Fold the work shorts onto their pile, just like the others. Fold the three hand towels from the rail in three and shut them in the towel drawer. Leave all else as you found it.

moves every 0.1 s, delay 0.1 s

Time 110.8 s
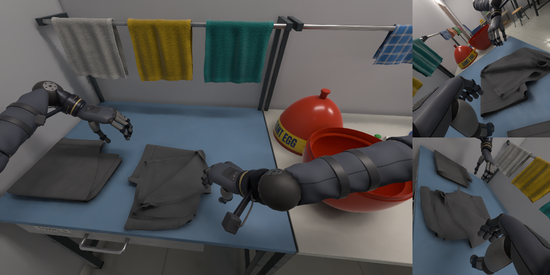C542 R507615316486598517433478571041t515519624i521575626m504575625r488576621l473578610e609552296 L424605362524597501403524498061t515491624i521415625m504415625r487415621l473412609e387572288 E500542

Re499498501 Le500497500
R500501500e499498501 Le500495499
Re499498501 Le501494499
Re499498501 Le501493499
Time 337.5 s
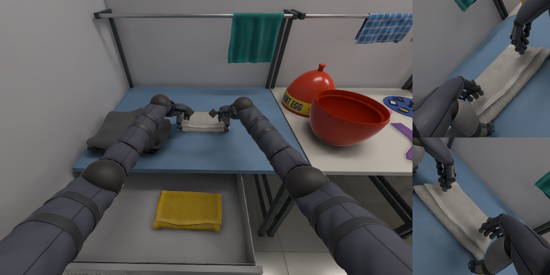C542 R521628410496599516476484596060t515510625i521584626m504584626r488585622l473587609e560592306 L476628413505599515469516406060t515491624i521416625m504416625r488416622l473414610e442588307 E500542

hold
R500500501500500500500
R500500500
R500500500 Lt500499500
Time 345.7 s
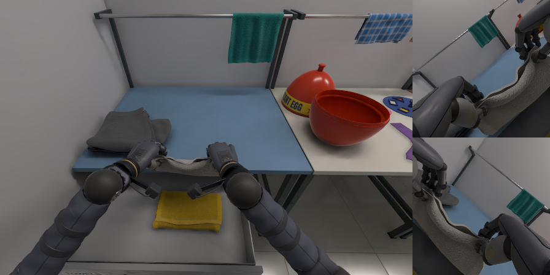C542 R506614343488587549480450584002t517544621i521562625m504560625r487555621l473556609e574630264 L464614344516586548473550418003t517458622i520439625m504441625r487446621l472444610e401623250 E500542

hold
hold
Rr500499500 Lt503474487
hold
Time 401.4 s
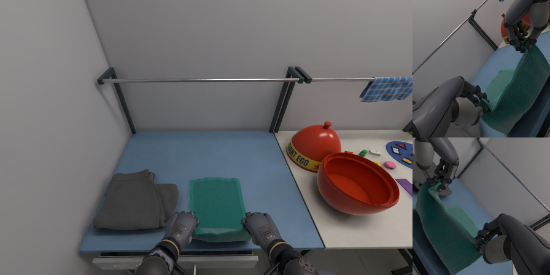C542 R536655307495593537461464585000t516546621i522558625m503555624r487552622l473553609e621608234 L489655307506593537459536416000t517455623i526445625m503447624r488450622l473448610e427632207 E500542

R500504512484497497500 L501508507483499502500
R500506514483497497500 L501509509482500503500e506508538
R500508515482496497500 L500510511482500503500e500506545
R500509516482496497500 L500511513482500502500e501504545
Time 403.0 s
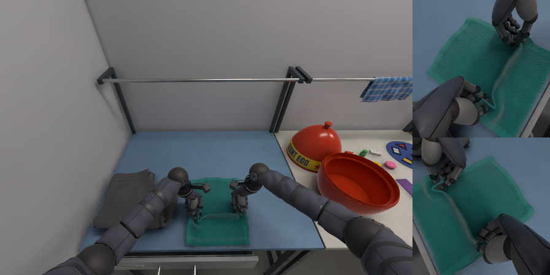C542 R536684332506580440454556569000t516546621i522558625m504555624r487552622l473553609e592610283 L490684329498580440460444427000t517455623i526445625m503447624r488450622l473448610e436626274 E500542

hold
R501500500
hold
L500500500
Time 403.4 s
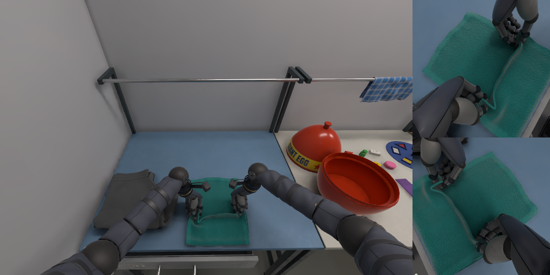C542 R537685333506579439455557569000t516546621i522558625m504555624r487552622l473553609e590611284 L490686329498579438460443428000t517455623i526445625m503447624r488450622l473448610e437625276 E500542

R500500500
L500500500501500500500
R499500500502501500500 L501499501502500500500
R498500502503501501500t503522489i498482493 L501499501503500500500t502475487i494516493m501506498
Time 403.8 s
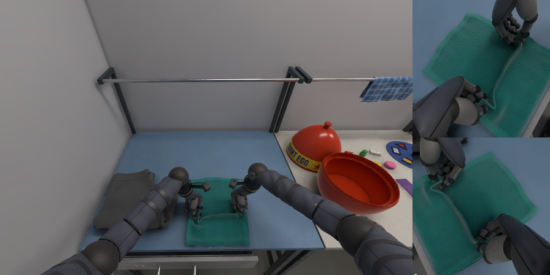C542 R537685333506579439455557569000t516546621i522558625m504555624r487552622l473553609e590611284 L490686329498579439460443428000t517455623i526445625m503447624r488450622l473448610e437625275 E500542

R498499502504500501500t501510496i498489496m501497499r500502500l500503500 L501499502505500500500t500487494i494509496m501502499r500497500l500497500
R498499503506500501500t500495502i498498499m500502501r500506500l500505500 L501499502506499499500t498504500i495501499m501496501r500493500l499492500
R498499503507500501500t499489503i498501500m500504501r500507500l499507500 L502498503506499499500t498510502i497497500m500494501r500493500l500494500
R498499503507500501500t499485503i498503500m500507501r500508500l500506500 L502498503507500499500t499514502i498495500m500492501r500492500l500495499
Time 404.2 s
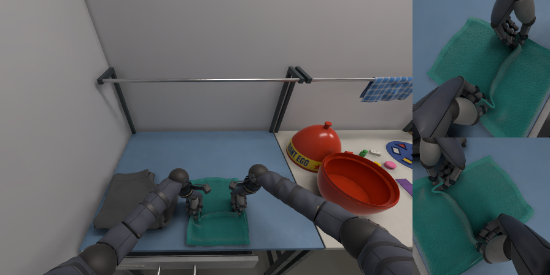C542 R536685334505583445455551573000t515546622i522558626m504555624r487554622l473556609e592611282 L490686330499583444460449424000t515455622i522444625m504446624r488447622l473445610e436626273 E500542

R498499504508501501500t500486502i499503500m500506501l500506500 L502499503509500499500t500513502i499494500m500493501r500494500l500494500
R498500504510501502500i500505500m500505500r500506500l500506500 L501500503510499499500i499494500r500493500l500493500
R498500503512501502500t500497500 L501499503512499499500t500503500i500497500l500494500
R499499503514502502500t500498500i500505500m500504500r500505500l500505500 L501500502514498499500t500502500i500496500m500497500r500495500l500494500
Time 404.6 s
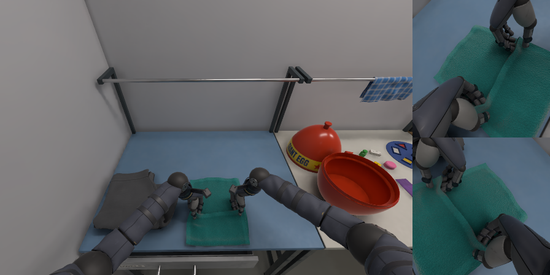C542 R535685336503590456454541579017t515530625i521561626m504562626r487562622l472563609e595612279 L491685332500590456460459418018t515470625i521438625m504437626r488439622l472437609e434628269 E500542

R499500502515502503500 L501500502515498499500
R500500502515502503500t500496500i500504500m500504500r500504500l500505500 L500500503515498499500t500504500i500496500m500496500r500496500l500495500
R500500502514502502500i500503500l500503500 L500501503514498499500m500497500r500497500
R500501503515503502500t500496500i500504500m500504500r500504500l500504500 L501501503515499499500t500504500i500496500m500496500r500496500l500496500
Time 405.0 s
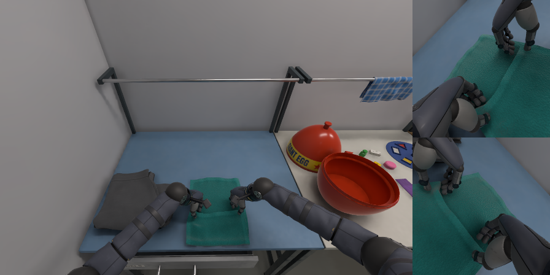C542 R534686338498597476455521587024t515528625i521566626m504566625r487567622l472569609e600614273 L492686335503597476462479410023t515472625i521434625m504434626r488433622l472431609e430631262 E500542

R500501504515504502500 L500500503515499499500l500498500
R501499504515506501500t500497500i500503500m500503500r500503500l500503500 L500499504516499498500t500503500i500497500m500497500r500497500l500497500
R501499505516507501500 L500499505516499498500
R501500506514506502500 L500500506514498499500l500499500
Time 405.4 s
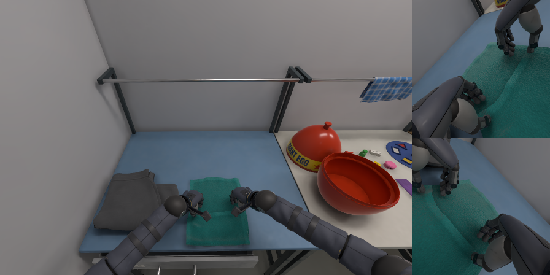C542 R534686341495600499461499592031t515524625i521570626m504570625r487571622l472573609e601618264 L492686337505600500463501407031t515476625i521430625m504430626r487429622l472428609e428633254 E500542

R501500508511505501500 L500500508511498499500
R501500512508504501500 L500500510507499499500
R501500515504503500500 L500500514504498500500
R500500516502502500500 L500500517502498500500
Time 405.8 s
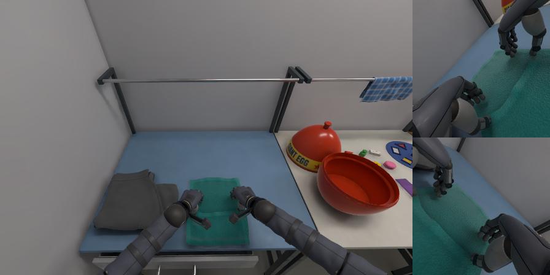C542 R535685346494598517469482593034t515523625i521571626m504571625r487572622l472574609e598623257 L492685341507598517465518408033t514477625i521429625m504429626r487428622l472426609e429635249 E500542

R501500517502502500500 L500500518501498499500
R501498519500502500500e495497515 L499498521500498500500
R499494520497502499500 L498495524497498501500
R498492521495502499500 L497492528495498501500
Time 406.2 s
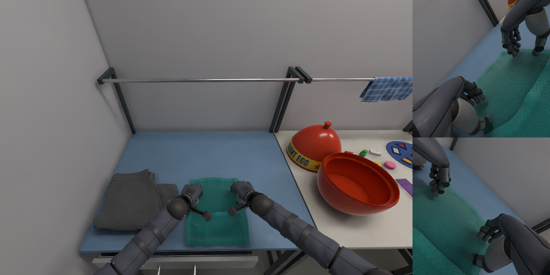C542 R535685353494598519472480594034t515523625i521571626m504571625r487572622l472574609e595623262 L492685350506598518468519407033t514477625i521429625m504429626r487428622l472426609e432634254 E500542

R498491522495502499500 L496491530495497501500
R498492522495502498500 L496491530495497502500
R499494521495503498500 L498493527495498502500
R500496519495502499500 L499496523496499501500
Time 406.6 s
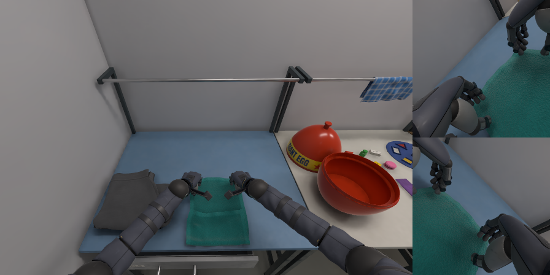C542 R534682362497599512474488596034t515523625i521571626m504571625r487572622l472574609e591619272 L490682362504599511472512405033t514477625i521429625m504429626r487428622l472426609e436630267 E500542

R500500516496501499500 L499500519497499501500
R500502514498501499500 L500502515498499501500
R500503511498501500500 L500503511498499501500
R500502509 L500503508498499501500
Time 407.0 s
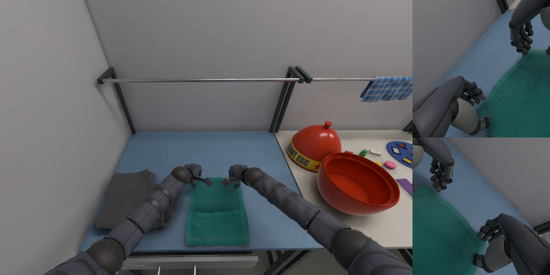C542 R534681370499600506477494597034t515523625i521571626m504571625r487572622l472574609e586617279 L490681371502600506473506404033t514477625i521429625m504429626r487428622l472426609e440625276 E500542

R500503507499501499500 L500503507
R500502505 L500502505
hold
R501500500
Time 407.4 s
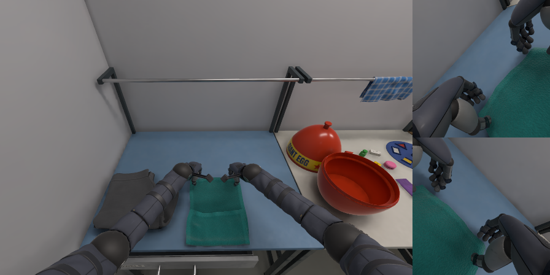C542 R534682373499600504478496597034t515523625i521571626m504571625r487572622l472574609e583616282 L490683374501600504474504404033t514477625i521429625m504429626r487428622l472426609e443623280 E500542

hold
hold
hold
R502503503499500500500t500499500m500501500r500501500l500501500 L497503500499500500500t501501500i500499500m500499500r500499500l500499500
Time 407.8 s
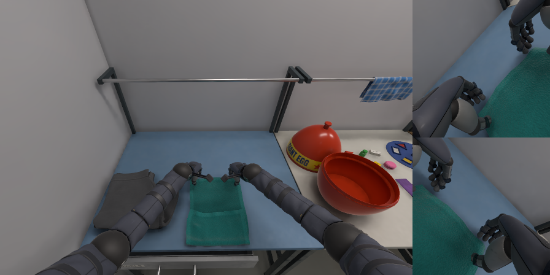C542 R534683373499600504478496597034t515523625i521571626m504571625r487572622l472574609e583616282 L490683374501600504474504404033t514477625i521429625m504429626r487428622l472426609e443623280 E500542

R504505506i500501500 L494506499
R505507507 L493507499499500500500
R504508507499500500500 L494509499t500501500
R502509504 L496510500499500500500
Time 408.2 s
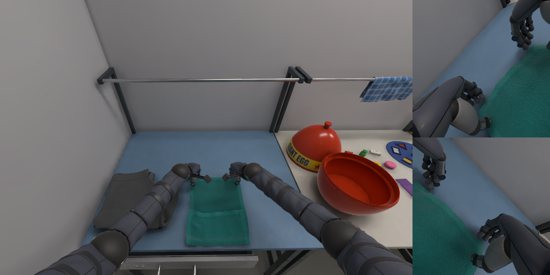C542 R536685375500600503478497597035t515522625i521572626m504572625r487573622l472574609e582615284 L488685373501600503474503403035t515478625i521428625m504428626r487427622l472426609e442623280 E500542

R501510501 L499510500
R501511500 L500510500
R500509500 L500508500
R500506499 L499507499
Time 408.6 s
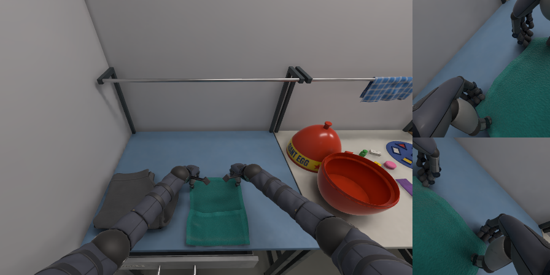C542 R537689376499600502478498597036t515522625i521572626m504572625r487573622l472574609e579615285 L487689374501600502474502403036t515479625i521428625m504428626r487427622l472426609e443622281 E500542

Rt501502500i500499500r500496500l500497500 Lt501499500m500501500r500503500l500502500
Rt501506499i500497499m500498499r500494500l500494500 L499507500t501494499i500503499m500502499r500506500l500506500
R501506499t502511498i500494499m500497499 L499507499t502486498i500507499m500504499
Rt503520495i500490498m501495499 L499507498t503475494i500512498m500507498
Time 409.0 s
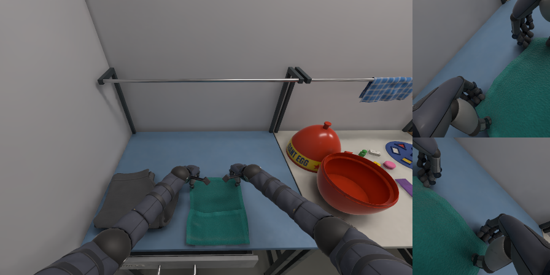C542 R537689377499600502478498597035t514522624i521572626m504572625r487571622l472573609e578615286 L487689374501600502474502404036t514479624i521428625m504428626r487429622l472427609e444622282 E500542

R501506499t504527491i500486496m501493498r500498500l500498500 L498506498t504468488i500516495m500509497r500502500l500502500
R501505499t503527490i499485496m500491498r500497500l500498500 Lt503475490i500515496m500509498r500504500l500504500
R501502499501500500500i499488496m500492498r500496500l500496500 L498504498t501487495m500507499r500505500l500505500
R501501498t501514494r500496500 L498504497501500500500t501489496i499509498
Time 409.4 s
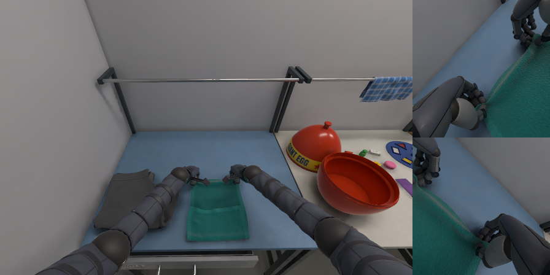C542 R537690376499600502478498597004t517544619i521561623m504565623r487566622l472568609e579616285 L487690373501600502474502404003t517456619i521439622m504437623r487434622l472433609e443623280 E500542

R501502498501500500500t501514494i500488497m500495499r500496500l500496500 L498504497t501488495i499510497m500505498r500504500l501504500
R501502498t501513494m500495499r500497500l500496500 L498504497t501490496i499511498m500505499r500504500l501504500
Rt501515493i500486496m500494499r500497500 L498504497500499501500t501488495i500512497m501506499
R501502498501500500500t501516492i499485495m500493498r500497500l500497500 L498505497t501486494i500513496m501506499r500503500l500502500
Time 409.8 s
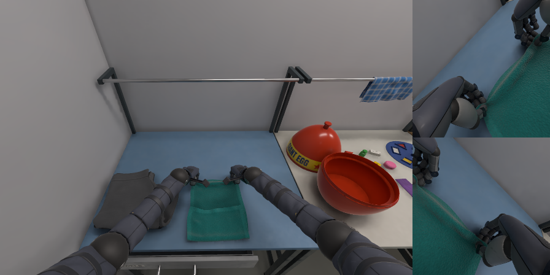C542 R537690375499600504477496597001t517545619i521561624m504562624r487561622l472563609e580616284 L487689373502600504474504404001t517456620i520439624m504440623r487440622l473438609e442623279 E500542

R501502497t501518492i499484495 L498505496500500500500t502482492i500515495m501507498r500503500l500503500
R502502497501500500500t502519490i499483494m501493497r500498500l500498500 L498505496501500500500
R502503498501500500500t502520490i500483494m501493498 L498505496501500500500t502481490i499516494m500508497
R502503498501500500500i500482494m501492498r500498500l501498500 L498505496500500500500t502479489i498518493m500509497r500502500l500502500
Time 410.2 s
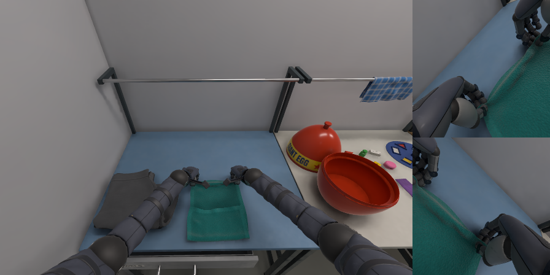C542 R537690375499600506477494597000t517545620i520561625m504560624r487558622l472560609e581617282 L487689372502600506474506404000t517456621i522440625m504441624r487444622l473442609e442624278 E500542

R502503498501500500500 L498505497500500500500t502478489
R501503498501500500500t502521489i499481493m500491497l500498500 L498505497501500500500
R501503497501500500500t502522489r500498500l500498500 L497505497i500519493r500501500l500501500
Ri499481493 Lt503478488i500520493m501509496r500501500l500501500
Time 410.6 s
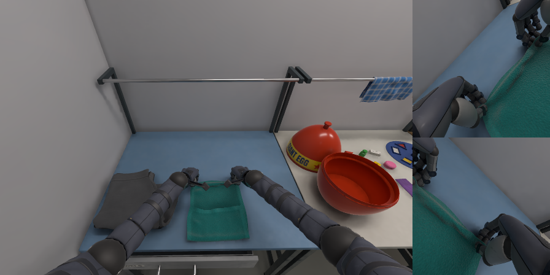C542 R537690374498600508477492597000t517545620i521560625m504559625r487556622l473558609e581618281 L487689372503600509474509404000t517455621i520439625m504442625r487445622l473444609e441626276 E500542

Lt502477488
Rt502522488i500480492m501491496l500499500 Lt502477488m500509496r500501500l500501500
Rt502523488m501490496r500499500 Li498520492r500501500l500501500
Lt502476487m500510496
Li499521492r500501500l500501500
hold
Rl500499500
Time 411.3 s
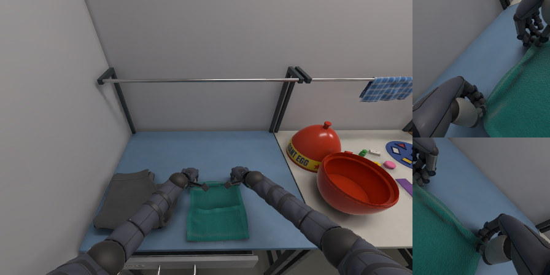C542 R537690374498600509477491597000t518546621i522561625m505559625r487554622l472556609e582618281 L487689372503600509474509404000t517456621i520440626m503444625r487447622l472446609e441626276 E500542

R501502500 L498505498t503475487r500501500l500501500
R501498499500500500500 L499501498500499501500
R502493499501499499500 L500496498e497501497
R503487498502498499500i497480492e512495499 L502489497501498501500i499522491e496501497
R503483496502497499500 L503483496502497501500t503474486m501509496r500501500
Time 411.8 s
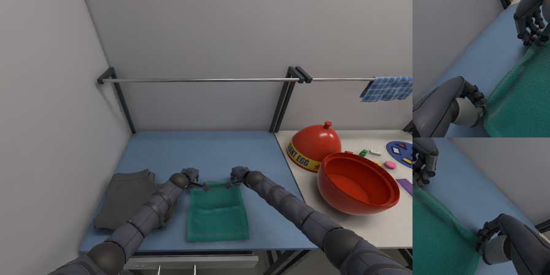C542 R537688373498600509477491597000t518546621i522561625m505559625r487554622l472555609e583618279 L487688370502600509475509404000t517456622i521440626m503444625r487448622l472447609e440626274 E500542

R502479493502497499500i498479492 L503480493502497501500
R502478491503497499500t503523488r500499500 L502478491503498501500
R501477489505498499500 L501477488505499501500
R500478485505499500500t503524487 L499477485506500501500l500501500e485506486
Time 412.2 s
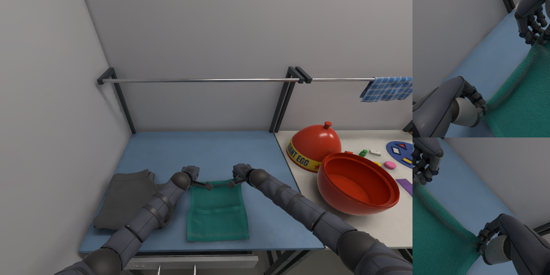C542 R538680371499599513472487595000t517545621i520561626m504558625r487553622l472555609e590616277 L488680368500599513478513403000t516456622i516440626m503445625r487449622l472447609e439628271 E500542

R500479481506499500500m500490495 L499479482506500500500e479504488
R500482479506499500500 L500482479505501500500e482504485
R500486477506500501500 L500486477506501500500t503474486e487506480
R500489476506500501500i500478491 L500489476506501500500
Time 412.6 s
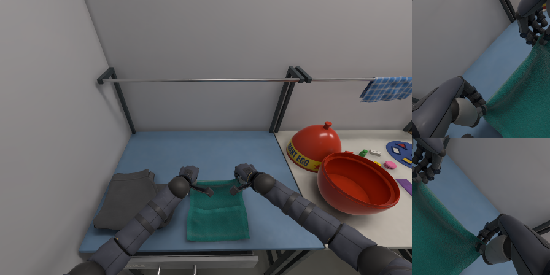C542 R539671364499598521471480593000t517546621i520561626m504559625r487553622l472555609e598617269 L488671362500598521478521405000t516456622i516440626m503445625r487449622l472447609e431630264 E500542

R499492474506499500500 L500492474506500500500
R499493473507499500500l500499500 L499493473507500500500
R499496472507499501500 L499496473507501500500
R500499473506500501500 L500499473506501500500
